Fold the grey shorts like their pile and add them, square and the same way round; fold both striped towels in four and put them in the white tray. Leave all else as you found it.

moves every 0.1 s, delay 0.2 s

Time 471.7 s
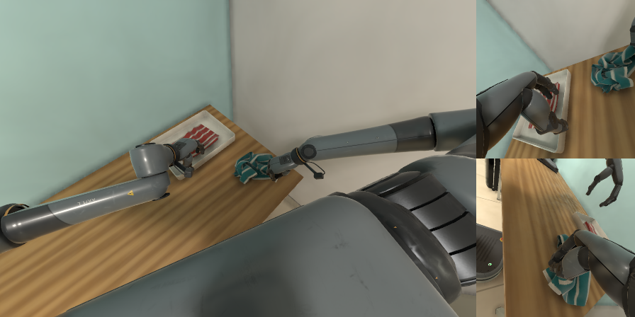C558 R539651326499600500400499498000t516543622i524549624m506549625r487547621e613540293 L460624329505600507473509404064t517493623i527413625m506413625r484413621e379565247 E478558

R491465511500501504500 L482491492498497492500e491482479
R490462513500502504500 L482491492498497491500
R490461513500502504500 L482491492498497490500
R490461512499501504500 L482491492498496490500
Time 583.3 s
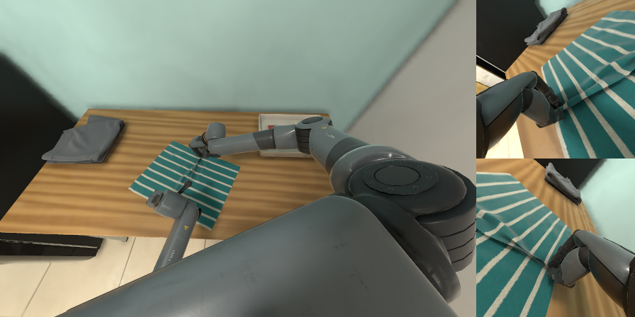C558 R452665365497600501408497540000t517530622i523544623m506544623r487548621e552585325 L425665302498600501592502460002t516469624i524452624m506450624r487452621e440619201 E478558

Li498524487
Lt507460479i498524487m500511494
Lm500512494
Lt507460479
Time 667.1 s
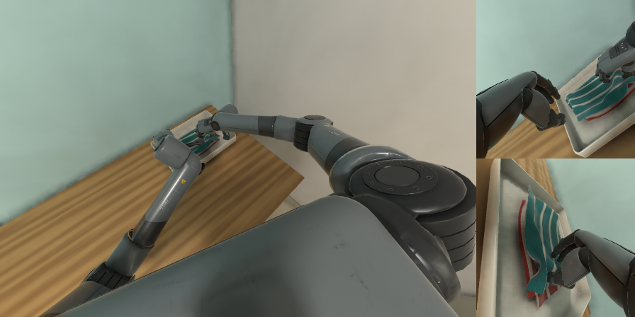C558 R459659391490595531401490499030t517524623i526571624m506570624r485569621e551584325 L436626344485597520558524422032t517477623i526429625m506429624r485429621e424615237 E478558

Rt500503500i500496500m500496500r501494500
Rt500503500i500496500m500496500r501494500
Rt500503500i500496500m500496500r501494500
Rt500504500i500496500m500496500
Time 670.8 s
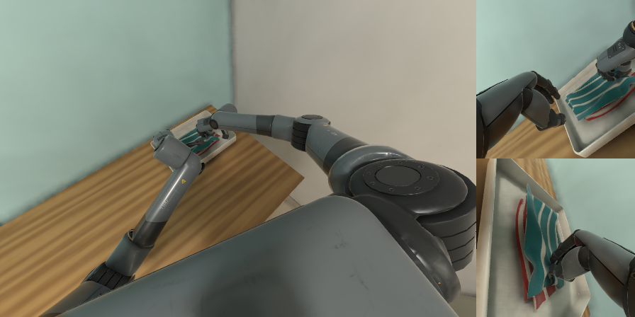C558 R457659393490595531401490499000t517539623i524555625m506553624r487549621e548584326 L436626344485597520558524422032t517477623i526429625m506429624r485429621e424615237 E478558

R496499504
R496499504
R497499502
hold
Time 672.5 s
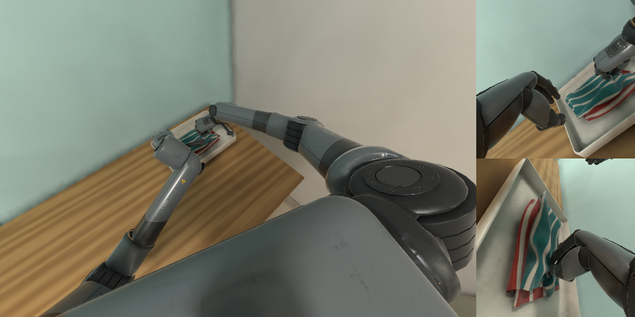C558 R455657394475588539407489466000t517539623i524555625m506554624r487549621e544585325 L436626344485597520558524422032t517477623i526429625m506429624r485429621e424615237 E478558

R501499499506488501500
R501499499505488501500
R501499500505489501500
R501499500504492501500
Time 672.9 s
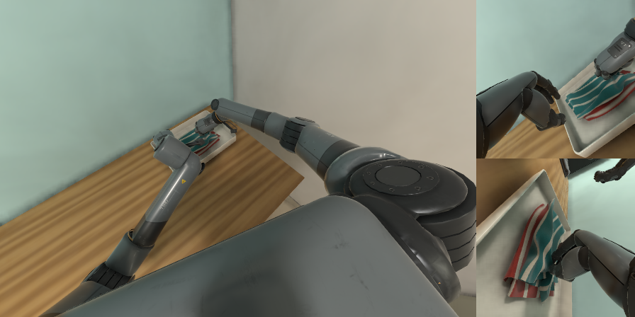C558 R455657394466584542415491449000t517539623i524555625m506554624r487549621e541585325 L436626344485597520558524422032t517477623i526429625m506429624r485429621e424615237 E478558

R500499500502495501500
R500499500501497500500
hold
hold
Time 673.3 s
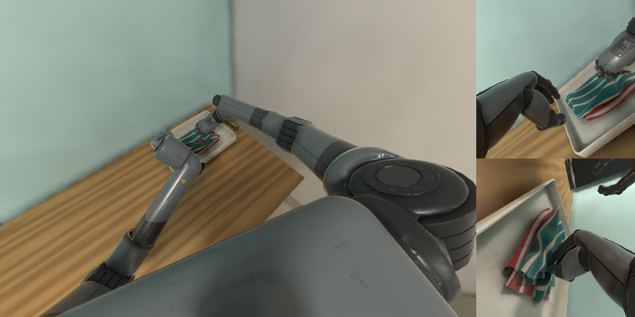C558 R455657394460582542421493439000t517539623i524555625m506554624r487549621e540585325 L436626344485597520558524422032t517477623i526429625m506429624r485429621e424615237 E478558

R500501500
R500503500
R500503500
R500503500
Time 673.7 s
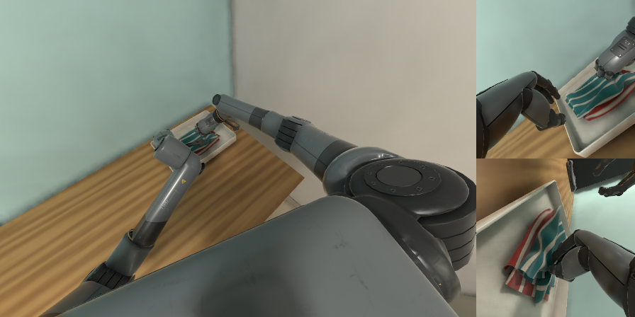C558 R455657394460582542421493439000t517539623i524555625m506554624r487549621e539585325 L436626344485597520558524422032t517477623i526429625m506429624r485429621e424615237 E478558

R500503500
R500503500
hold
hold
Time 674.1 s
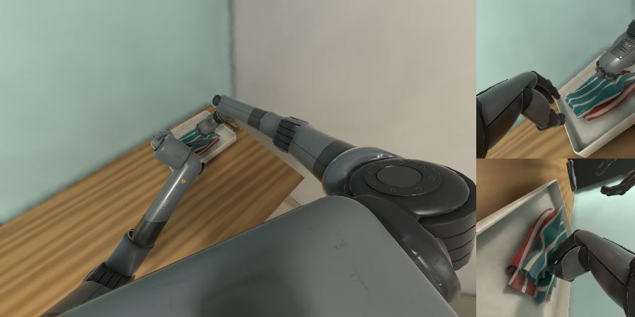C558 R455658394460582542421493439000t517539623i524555625m506554624r487549621e537585324 L436626344485597520558524422032t517477623i526429625m506429624r485429621e424615237 E478558

R500500500
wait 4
Rt500497500i500504500m500504500r500505500
Rt500490500i501510500m500511500r499511500
Rt500486500i501514500m500514500r498523502
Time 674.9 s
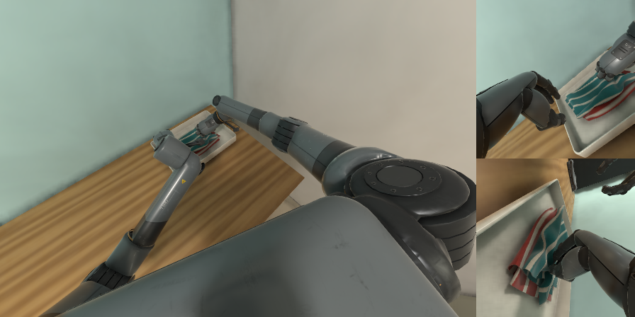C558 R455659394460582542421493439000t517539623i524555625m506554624r487549621e537585324 L436626344485597520558524422032t517477623i526429625m506429624r485429621e424615237 E478558

Rt500488500i501512500m500512500r498517500
Rr499511499
hold
hold
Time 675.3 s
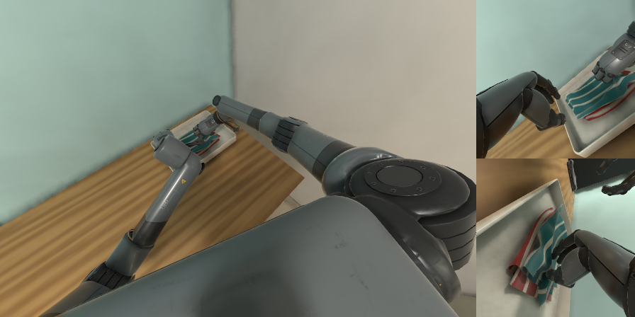C558 R455659394460582542421493439026t517526623i525568625m506568624r485569622e537585324 L436626344485597520558524422032t517477623i526429625m506429624r485429621e424615237 E478558

hold
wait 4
R500498499500501500500
R500497499
R501494500499502500500
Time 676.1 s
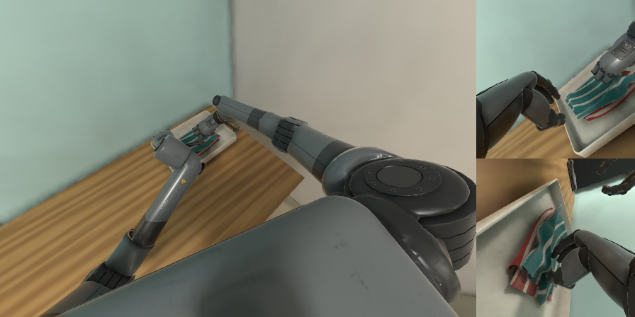C558 R455659394461582542421493439029t517524623i526570625m506570624r485570621e537585324 L436626344485597520558524422032t517477623i526429625m506429624r485429621e424615237 E478558

R501492500499504499500e513496504
R502491500499504499500
R501489500498505499500
R500489500496509500500
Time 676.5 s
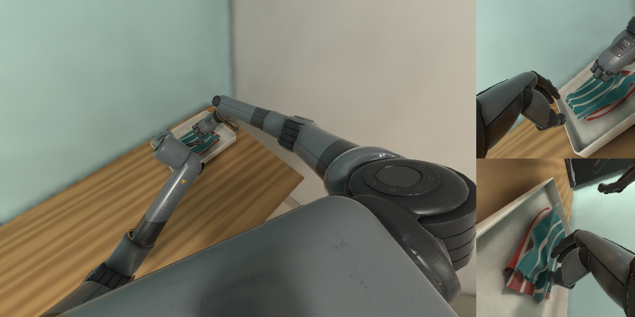C558 R456656394463583543418493443029t517524623i526570625m506570624r485570621e541584325 L436626344485597520558524422032t517477623i526429625m506429624r485429621e424615237 E478558

R501489501495512501500
R502489502494514502500
R501489503493516502500
R502489504492517502500
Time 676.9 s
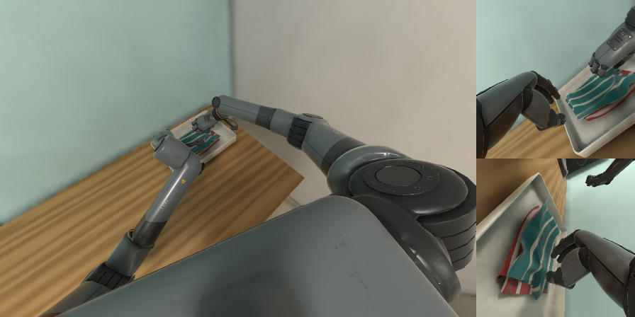C558 R456650395470586542410489459029t517524623i526570625m506570624r485570621e549583326 L436626344485597520558524422032t517477623i526429625m506429624r485429621e424615237 E478558

R502488505492518502500
R502488506492518502500
R502489506493517502500
R503489507493516502500e507493503
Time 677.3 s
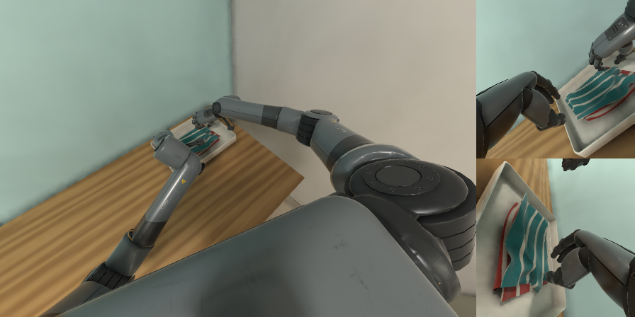C558 R457646396477589539403483482029t517524623i526570625m506570624r485570621e553581327 L436626344485597520558524422032t517477623i526429625m506429624r485429621e424615237 E478558

R503490507494515502500
R502492506495511501500
R501496503497507501500
R501497502499504501500
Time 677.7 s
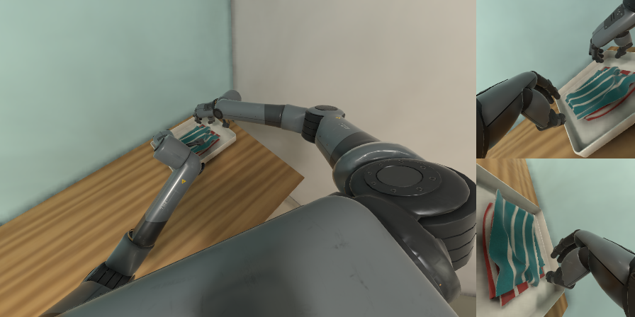C558 R459642399483592534402480507029t517524623i526570625m506570624r485570621e556578328 L436625344485597520558524422032t517477623i526429625m506429624r485429621e424615237 E478558

hold
hold
hold
Rt504501501i500504500m500501500
Rt528515498i502522500m500513504r500505501
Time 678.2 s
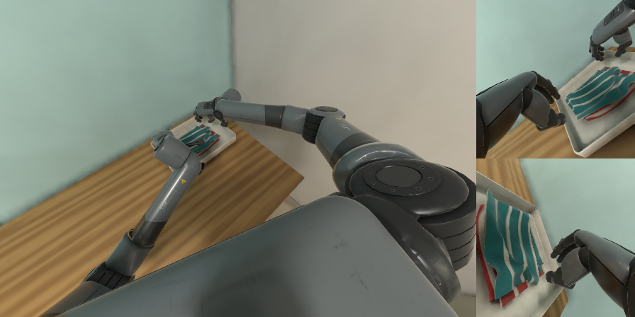C558 R459640400484593533403479512029t517524623i526570625m506570624r485570621e557579328 L436625344485597520558524422032t517477623i526429625m506429624r485429621e424615237 E478558

Rt548534486i505548491m500539503r498522502
Rt548553469i506558480m500568488r495553493
Rt523561457i505547477m500566477r494564479
Rt497550462i503528480m500544475r495547479
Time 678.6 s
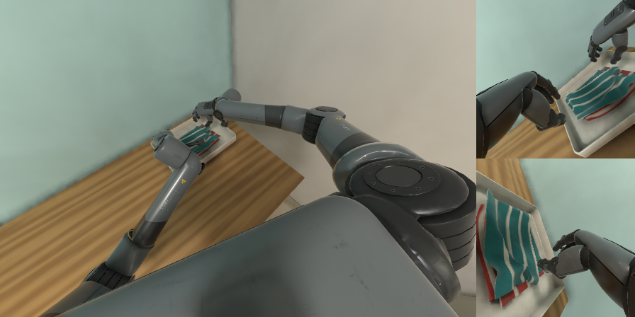C558 R459641400484593533403479512042t564552613i530613619m506607628r483593623e557579328 L436625344485597520558524422032t517477623i526429625m506429624r485429621e424615237 E478558

Rr498522484
Rt491509495i500501499m500504495
Rt495495505i497478518m500481513r501495504
Rt493480512i494445529m500429518r505452519
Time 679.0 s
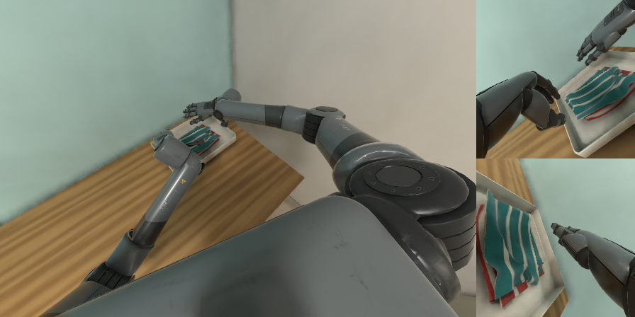C558 R459641400484593533403479512029t563600576i533640600m506650604r479639602e557579328 L436625344485597520558524422032t517477623i526429625m506429624r485429621e424615237 E478558

Rt482466511i491416521m500400487r508411499
Rt471456503i493428507m500417458r507411462
Rt469461495m500459454r504446451
Rt480476494m500491476
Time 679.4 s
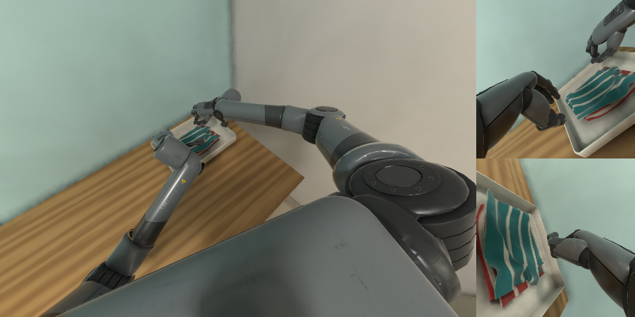C558 R459641400484593533403479512000t551578588i526576629m506565613r485572616e557579328 L436625344485597520558524422032t517477623i526429625m506429624r485429621e424615237 E478558

Ri500499500m500499492
Rt490493496i501507503m500500497r500500494
R500502500499501500500t491496494i501508503
R500504500498504501500i500505502
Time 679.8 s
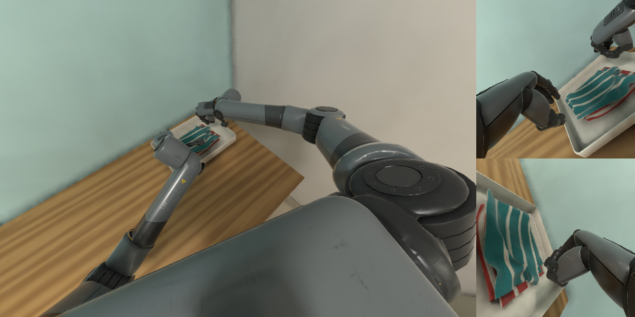C558 R459641400484593533403479512000t535548587i523539620m506544576r487540571e557579328 L436625344485597520558524422032t517477623i526429625m506429624r485429621e424615237 E478558

R501507501497508502500t491496494i501509504
R502510502496512503500t491496496
R503511502496514503500t492496495
R503512502495515503500t492495496
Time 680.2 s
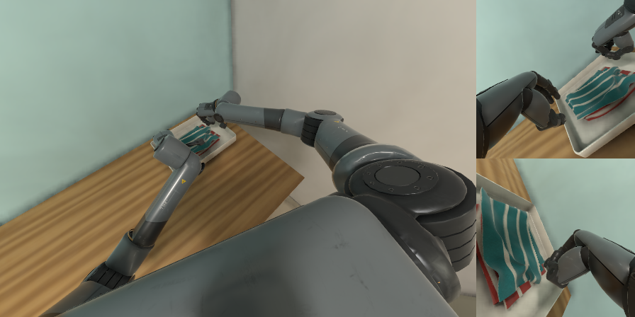C558 R460643400485594531405478522000t535547586i522534617m506544575r487540567e556581327 L436625344485597520558524422032t517477623i526429625m506429624r485429621e424615237 E478558

R503512503495515503500t492495495i501512505
R502512503496514503500t492494496i501517507
R502512503496514503500t493494495i501513506
R502512502495515503500i502519509
